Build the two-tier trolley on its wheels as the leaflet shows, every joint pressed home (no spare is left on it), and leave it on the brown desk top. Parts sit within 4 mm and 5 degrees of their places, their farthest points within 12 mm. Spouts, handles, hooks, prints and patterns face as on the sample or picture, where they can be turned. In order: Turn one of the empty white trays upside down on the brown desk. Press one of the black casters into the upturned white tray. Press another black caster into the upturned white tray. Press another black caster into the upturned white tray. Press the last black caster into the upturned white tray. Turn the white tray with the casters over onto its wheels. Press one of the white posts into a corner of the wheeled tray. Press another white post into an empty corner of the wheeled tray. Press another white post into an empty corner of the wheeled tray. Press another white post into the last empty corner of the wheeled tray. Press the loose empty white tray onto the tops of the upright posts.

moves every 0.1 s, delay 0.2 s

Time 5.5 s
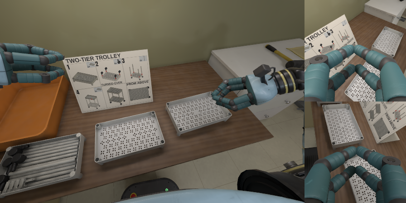C553 R560577308425563520511483598000t519496631i519508631m481507631r481493631e612597244 L449544315560549563573498432000t519505631i519492631m481494631r481506631e387584255 E494553

hold
hold
hold
Li500504498
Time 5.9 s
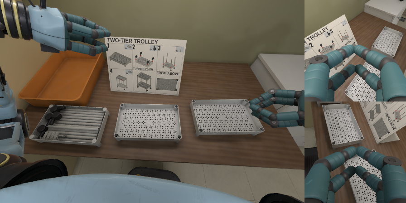C556 R577576293431563537534483593000t519496630i519508631m481507630r481493630e612596219 L469543325573549548556498417000t519505631i519492631m481493630r481507630e396583282 E508556

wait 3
R498499500499501502500 Lt500498499
R494498502498502504500
R489496504495504509500
R483493507493505513500i500496498
R477490509489507518500
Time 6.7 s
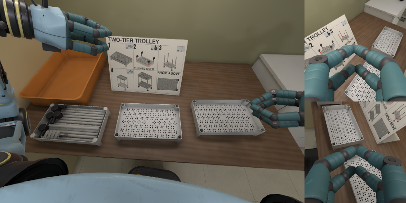C556 R576576293431562537535484592000t519496630i519508631m481507630r481493630e612596219 L470543325573549547555498417000t519505631i519492631m481493630r481507630e396583282 E508556

R472488511485508523500
R467485512481509528500t500501499
R464482513476510532500
R460479514470510536500
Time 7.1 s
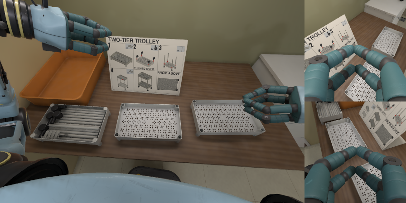C556 R569573296423553535543502590000t519496630i519508630m481507630r481493630e612596221 L470543325573549547555498417000t519505631i519492631m481493630r481507630e396583282 E508556

R458475514463510540500
R457473515457508544500 Lt500499499
R458471515450506546500 Li500503499
R459471516443503548500
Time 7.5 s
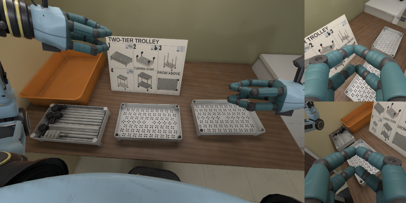C556 R556566301410531531543547577000t519495630i519508630m481507630r481493630e612597224 L470543325573549547555498417000t519505631i519492631m481493630r481507630e396583282 E508556

R461471518436500550500 Lt500498499i500503498
R463473520430496551500
R466477523425492551500
R469484526420488551500
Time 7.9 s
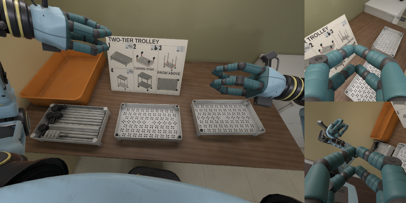C556 R542556306404499527506596528000t519495630i519508630m481507630r481493630e611598229 L470543325573549547555498417000t519505630i519492631m481493630r481507630e396583282 E508556

R471492529416485552500t500502499e494504515
R473501532412483552500e494504515
R475510535411481554500
R479516539410481556500
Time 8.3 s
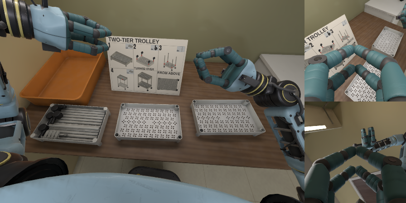C556 R531549315410469531456569443000t519495630i519508630m481507630r481493630e609599235 L470543325573549547555498417000t519505630i519492630m481493630r481507630e396583282 E508556

R485522543410484559500
R494526548410488562500
R504530551411495565500e499493524
R512533549414502566500e500489527
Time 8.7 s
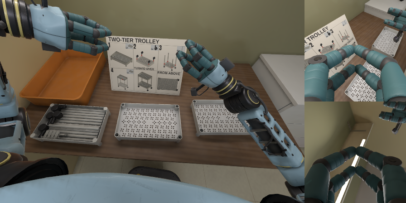C556 R524553328426459553464458417000t519495630i519508630m481507630r481493630e608600240 L470543325573549547555498417000t519505630i519492630m481493630r481507630e396582282 E508556

R519536543418510565500e501485530
R521539531424516561500e501483530
R520543516429520554500e501482529
R517545501434523546500e501481528 Li500504499
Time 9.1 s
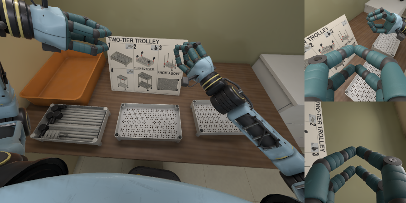C556 R526562344446478581517403485000t519495630i519508630m481507630r481493630e607597249 L470543325573549547555498417000t519505630i519492630m481493630r481507630e396583282 E508556

R514545487438525538500e500481527
R513542475444527531500e500481525
R513538467449528523500e499482522
R514532462455527516500e499482520
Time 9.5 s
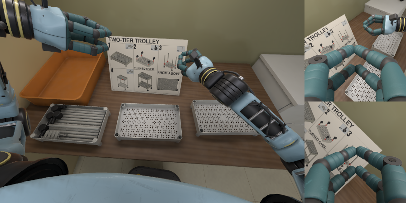C556 R533580349468531590577453544000t519495630i519508630m481507630r481493630e608591257 L470543325573549547555498417000t519505630i519492630m481493630r481507630e396583282 E508556

R515525459460526510500e498483518
R515518459466524506500e498485516
R515513462471522502500e498486515
R515508467477519500500e498488512
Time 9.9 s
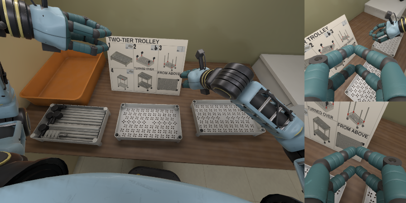C556 R538592337482569570595494530000t519495630i519508630m481507630r481493630e608586263 L470543325573549547555498417000t519505630i519492630m481493630r481507630e396583282 E508556

R513504473482515498500e498490510
R511502479486512498500e498493508
R507501485491508498500e498495506
R504500491
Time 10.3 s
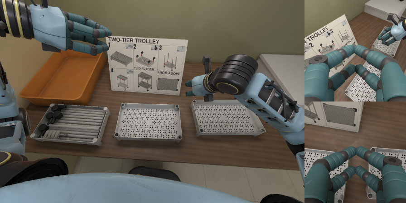C556 R543596325495587549600502508000t519495630i519508630m481507630r481493630e608581267 L470543325573549547555498417000t519505630i519492630m481493630r481507630e396583282 E508556

hold
hold
Ri500497499
hold
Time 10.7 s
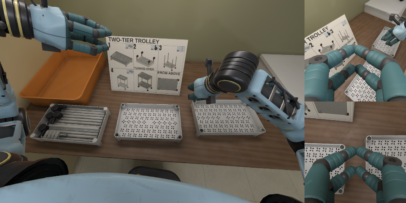C556 R545597321499590543600500501000t519495630i519508630m481507630r481493630e608580268 L470543325573549547555498417000t519505630i519492630m481493630r481507630e396583282 E508556

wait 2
L503499497499500498500
R501500499 L508498494495501495500e500501500
L515497488490503489500e501502499
L523495482483505483500e501504498
L530492475476507477500e503506498
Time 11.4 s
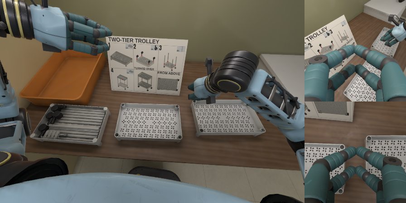C556 R545596321499590543600500501000t519495630i519508630m481507630r481493630e608580268 L471543325574548546555496417000t519505630i519492630m481493630r481507630e397583282 E508556

L534487468467509472500e504508498
L536481461457510467500e505509497
L535473455446513464500e505511496
L531465453435516463500e506512496
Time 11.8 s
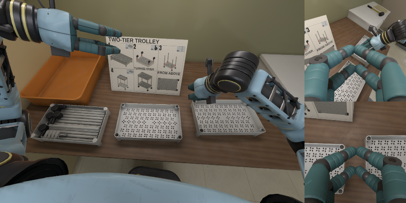C556 R546597321499590543600500501000t519495630i519508630m481507630r481493630e608580268 L480541317587539530545464418000t519505630i519492630m481493630r481507630e397584281 E508556

L524456454424520463500e507514495
Ri500496499 L514448461413524464500e507515494
L503443473403530466500e508517492
L492441491394536468500r500496499e507516491
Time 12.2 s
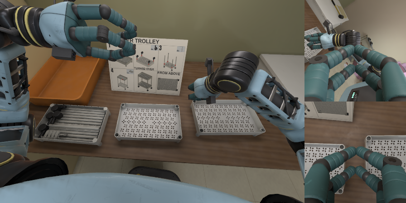C556 R546597321499590543600500501000t519495630i519508630m481507630r481493630e608580268 L491530302600509498507408461000t519505630i519492630m481493630r481507630e399587280 E508556

L482440516387541469500m500504499e503511492
L475446545383543469500e496502494
L473462574380543468500i500503499
L475489596378540466500
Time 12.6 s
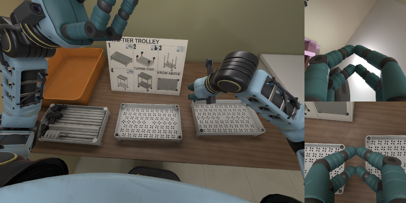C556 R546597321499590543600500501000t519495630i519508631m481507630r481493630e608580268 L490509297588455483480433572000t519505630i519492630m481493630r481506631e400591278 E508556

L480523607376536464500
L486560605376529462500e483481495
L489593590378520461500e483480494
L490618567382509462500e483479494
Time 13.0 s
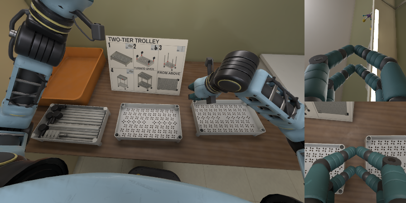C556 R546596321499590543600500501000t519495630i519508631m481507630r481493630e608580268 L481501326567433533522560577000t519505630i519492631m481493631r481506631e396587276 E508556

L487633538387498466500e485479494
L483636508393487472500m500503498e486479496
L477630480401479479500e488480496
L472615457410473487500r500497498e489481497
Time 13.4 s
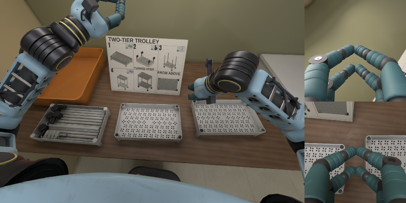C556 R546597321499590543600500501000t519495630i519508631m481507630r481493630e608580268 L477536353558491581563568462000t519505630i519492631m481494631r481506631e390582274 E508556

L468597443420471494500e491483497
L466577436431471501500e493485498
L466558436441473506500e495488499
L468541441452476509500
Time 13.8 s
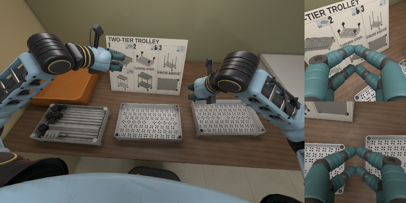C556 R546597321499590543600500501000t519495630i519508631m481507630r481493630e608580268 L469579343544564563584494447000t519505630i519492631m481493630r481506630e386575271 E508556

L471527449462480510500
L477516460471485509500
L484509472481490507500
L492503485489495505500
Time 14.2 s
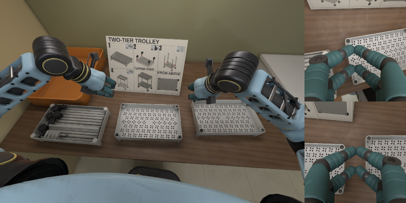C556 R546597321499590543600500501000t519495630i519508631m481507630r481493630e608580268 L458596322526594525596478483000t519505630i519492631m481493630r481507630e383571270 E508556

L497501494
hold
L500500499500500500500
hold
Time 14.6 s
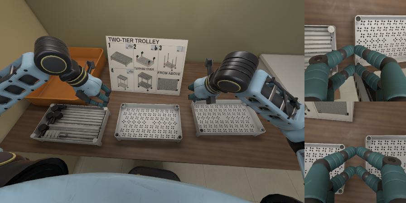C556 R546597321499590543600500501000t519495630i519508631m481507630r481493630e608580268 L454599315518598510598482495000t519505630i519492631m481493630r481507630e384570270 E508556

hold
R501510499499500500500 L501509499
R501521500 L501520499
R501537500 L501536499
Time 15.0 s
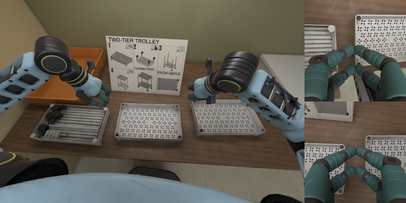C556 R546597321499590543600500501000t519495630i519508631m481507630r481493630e608580268 L453599315518598510598483495000t519505630i519492631m481493630r481507630e383570270 E508556

R501547499i500497499 L500546499
R501553498 L500552499i500504499
R501553498 L500552498501500500500
R500546498 L500544499
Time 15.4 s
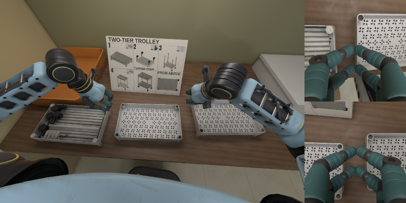C556 R546605322500591542600500501000t519495630i519508631m481507630r481493630e609584264 L454607315518598509598483495000t519505630i519492631m481493630r481507630e383571267 E508556

R500535498m500496499e502507490 L500534499i500504498
R500521498r500504499 L500520499
hold
hold
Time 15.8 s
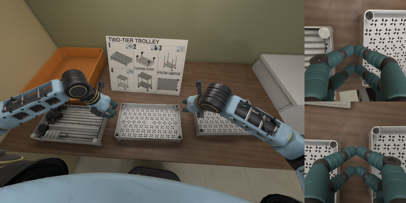C556 R546622321500591542600500501000t519495630i519508631m481507630r481493630e609588259 L454623315518598510598483495000t519505630i519492631m481493630r481507630e382574264 E508556

Ri500497498 L500500499
hold
hold
R500510499 L500510499
R501520499i500497499 L501520499
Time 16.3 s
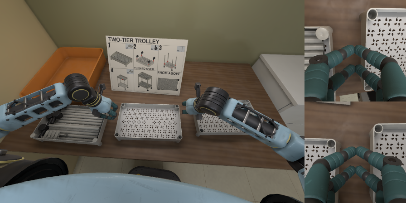C556 R546625321500591542600500501000t519495630i519508630m481507631r481493631e610588258 L454627315518598510598483495000t519505630i519492630m481493630r481507630e382575264 E508556

R508525499501501500500 L505525498499500497500i500503499
R516522499 L510521498499500494500
R528514499 L515514498499501490500
R535507499 L519508497499501488500
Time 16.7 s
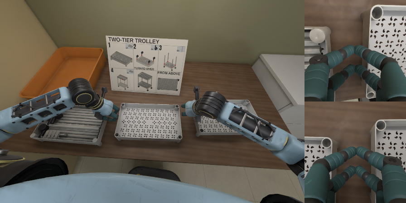C556 R547631321500591542600500501000t519495630i519508630m481506631r481493631e610589256 L455633315519598509598481495000t519505630i519492631m481493630r481507630e383577263 E508556

R540502499 L520504497498501486500
R542500499m500497498r500503498 L520503497497501485500
R542499499 L519502497497501483500
R542499499e519474479 L518502496496501482500
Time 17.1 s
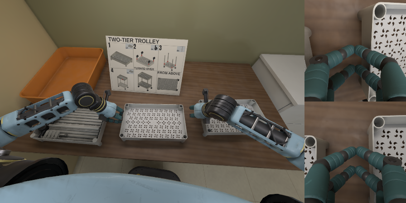C556 R558634321500591542600500500000t519495630i519508630m481506631r481493631e616586250 L461636314533594507594468494000t519505630i519492631m481493630r481506630e384579262 E508556

R540499499500499500500 L516502496496501481500
R536499498499499502500m500497499 L514502496496501481500
R522501494496498507500i500496499 L509502497496501480500
R507501491494497512500 L503502497497501480500t500493497i500511495m500511495r500489495
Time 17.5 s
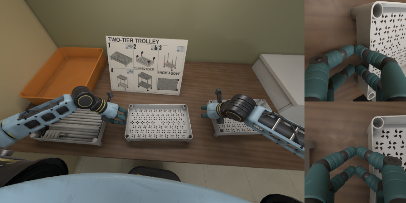C556 R570634321500591542600500500000t519495630i519508630m481506630r481493630e622578242 L466637313549587503587451495000t519505630i519492631m481493630r481506630e384580260 E508556

R496502488492496515500 L498502498497500480500t500482489i500527482m500527483r500473483
R491501487491496517500 L496502499498500481500t500473480i500539467m500538468r500462468
R490501486491496517500 L497502499498500483500t500472480i500539466m500538467r500462467
R490502487491496518500 L498502498499500486500t500473481m500538467r500462467
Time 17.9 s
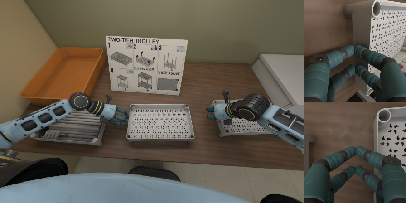C556 R574635318486592536599514504000t519495630i519508631m481507630r481493630e625572237 L469637312570572498572430497000t519503629i519493630m481495630r481505630e383580257 E508556

R489502488492496518500 L499501499
R488502490492497518500 Li500540466
R486502492492497518500 L500500499500500499500t500478486i500534474m500532475r500468475
R485503494492497518500 L500500499t500484491i500526483m500525483r500475483
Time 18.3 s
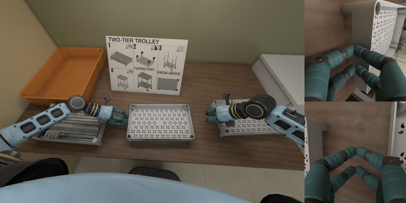C556 R571635314468591526595531505000t519495630i519508631m481507630r481493630e626570235 L468638312579561498561421498000t519502629i519494630m481495630r481505630e383582253 E508556

R484503495493497519500 Lt500490495i500518490m500516490r500484490
R484503496493498519500 Lt500496498i500508496m500507496r500493496
R483502496493498519500 Lt500501500i500500499m500499499r500501499
R484502496493498519500 Lt500501500
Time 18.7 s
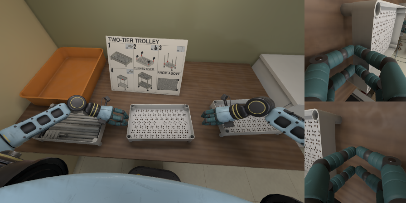C556 R565636312447583516584553504000t519495630i519508631m481507630r481493630e626572236 L468638312580560498560420498000t519503629i519493630m481495630r481505630e383582253 E508556

R483502495493498518500 Lt500501500i500501499
R484503495493498518500
R486503496494498516500 Lt500495497i500509495m500508496r500492496
R489502497496499513500 Lt500502501i500498501m500497502r500503502
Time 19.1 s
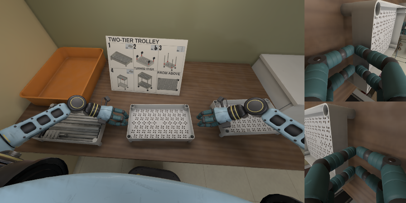C556 R560637311432572509573569501000t519495630i519508631m481507630r481493630e624577237 L468638312580560498560420498000t519505630i519491630m481493629r481507629e383582253 E508556

R493502498498499508500r500504499 Li500497502m500497502
Lr500503502
Li500500501m500500501r500500501
Lt500499500i500502500m500502500r500498500
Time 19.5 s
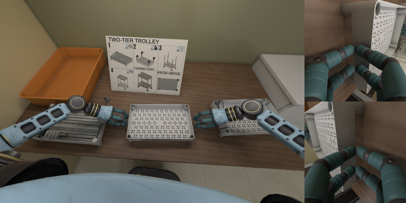C556 R555637310420560503560580498000t519495630i519508631m481507630r481493630e621581238 L468638312580560498560420498001t519507630i519490631m481491630r481509631e383582253 E508556

R500499499 Lt500502500i500500499m500500499r500500499
Lt500489494i500518490m500518490r500482490
R499499500500499500500 L499499497500499500500t500478486i500533477m500532477r500468477
R497499503499498500500 L498499494500497500500t500474481i500537468m500537468r500463468e495490498
R495499504499497500500 L500499493t500480487i500530477m500530477r500470476
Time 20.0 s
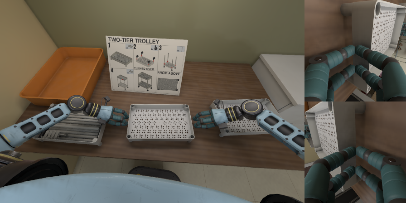C556 R555637310420560503560580498000t519495630i519508631m481507630r481494630e621582238 L468638312580560498560420498000t519505629i519494629m481495629r481506629e383582253 E508556

R493499503 L503499495500498500500t500487492i500522485m500522485r500477485
R491500501 L507500497t500493495i500514491m500513491r500486491
R489500500i500497499 L511499499t500499499i500504497m500504497r500496497
R488500499 L512499499t500504502i500496501m500497501r500503501
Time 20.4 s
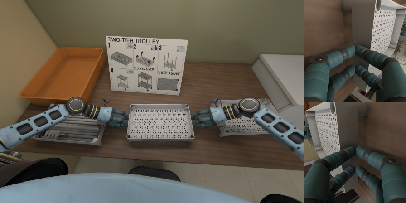C556 R553637311420560500560580499000t519495630i519508631m481507630r481494630e620583240 L468638311580561500561420500000t519505628i519495628m481495629r481505629e382580252 E508556

R489500499r500502499 L511499499t500498500i500505498m500505498r500495498
R490500499t500511495i500480489m500479489r500516491 L510499499t500488493i500523485m500524485r500480487
R491499499t500519488i500464474m500464474r500528479 L508498498t500480486i500537470m500538469r500469474
R492497498t500523483i500458464m500457464r500533471 L507496498t500480486i500539468m500539467r500470474
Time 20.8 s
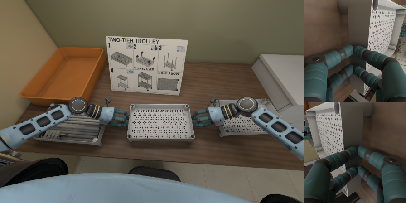C556 R551637311420560501560580499000t519499628i519510631m481510631r481499628e620584241 L471637311579561500561421500000t519502627i519491629m481491630r481502626e383581253 E508556

R494492498t500522484r500532473 L505492498t500482489i500539469m500539468r500471477
R495488498t500522485i500458465r500529475 L504488498m500540468
R496486498t500519489i500461471m500461470r500525481 L503486498t500485491i500537472m500538471r500475481
R496488498t500516492i500465476m500465476r500521485 L503488498t500488494i500534477m500534476r500479486
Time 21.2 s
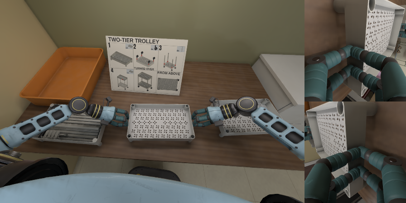C556 R550635311420560501560580499000t519502626i519510631m481509631r481502625e620584241 L472636311579561500561421500000t519499624i519491629m481491630r481498624e382581253 E508556

Rt500513494i500469481m500469481r500517490 Lt500491496i500529482m500530481r500483490
Rt500509497i500473486m500475486r500512494 L504496498t500494498i500525487m500526486r500487494
Rt500505499i500478490m500480491r500506498 Lt500493498i500527486m500527485r500486493
Rt500501500i500483493m500485493r500502500 Lt500492497i500528485m500528484r500485492
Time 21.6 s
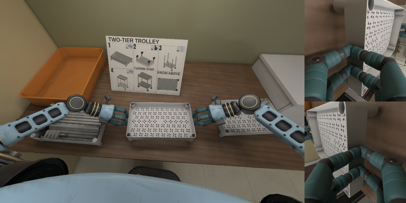C556 R550632311420561501561580499000t519503627i519512632m481510632r481502626e621582241 L472632311579561500561421500000t519498625i519490630m481490630r481498625e381578254 E508556

Ri500481491m500483492r500503499 Lt500492496i500530483m500530482r500484491
R494498498t500502498i500479490m500481491r500505498 L504498498t500506505i500505500m500505500r500506506
R494490499i500478489m500480490 L504490498
R495478499501499501500t500503498i500477489m500479489r500507497 L504478498501500499500t500506505m500507499
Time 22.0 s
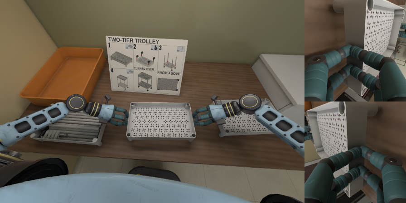C556 R551632311420561501561580499000t519503628i519513633m481511632r481502626e621582241 L472632311579561500561421500000t519498626i519489631m481489631r481498625e381578254 E508556

R496464498505499502500t500503500i500481492m500483492r500503500e508484497 L505464498504500497500t500506503i500508497m500509496r500505503
R498455498509499504500t500500502i500487495m500488495r500498502 L506455498509501495500t500494497i500527486m500528485r500487493
R501457497515499507500 L508457498514502493500t500484489i500541471m500542470r500474479
R503465497519499509500t500498501i500484494m500486494r500500501 L510464498519502491500t500479485i500546462m500547460r500469471
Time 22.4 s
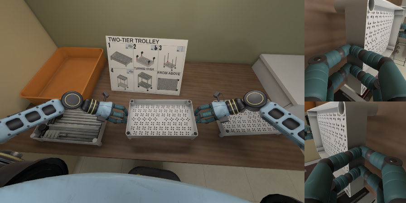C556 R551624311420560502560580501000t519504627i519513633m481511632r481502626e622579240 L472624311580560502560420498000t519498627i519487633m481488633r481497627e380574254 E508556

R506473498522498510500t500499500i500483493m500485493r500501500 L511472499522503490500t500483488i500542468m500544466r500473477
R507478498523498510500t500500499i500481492m500484493r500503500 L511477500523503489500t500487491i500538473m500540472r500477482
R509481499523497510500t500500501i500486494m500488495r500499501 L512480501523504489500t500490494i500533479m500535478r500482487
R510483499523497510500 L513482502523505489500t500493497i500528484m500530483r500487492
